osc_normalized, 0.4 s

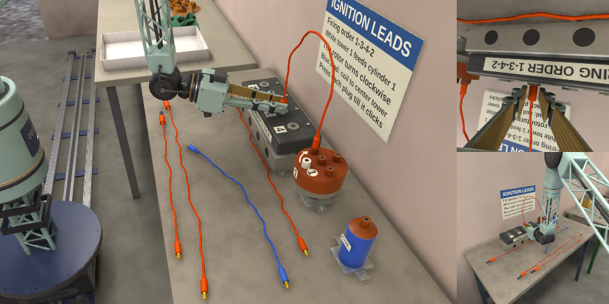R 922 -285 137, 94 -26 -22, 27 96 0, 31. Camera 539 -1132 712, 20 74 -64, 97 -26 0

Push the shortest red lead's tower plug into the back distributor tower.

[-0.261, 0.064, 0.068, -0.039, 0.122, 0.041, 0.64]
